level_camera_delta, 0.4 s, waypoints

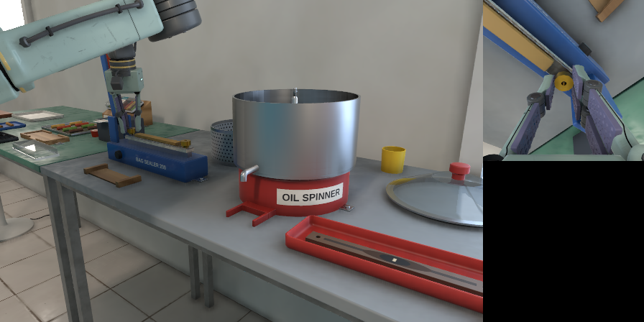R -302 185 983, 0 99 12, -100 0 -3, 22. Base. Camera 1048, 0 29 96, 100 2 0

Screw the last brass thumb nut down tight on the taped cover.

R501500500500453500515 B500500500
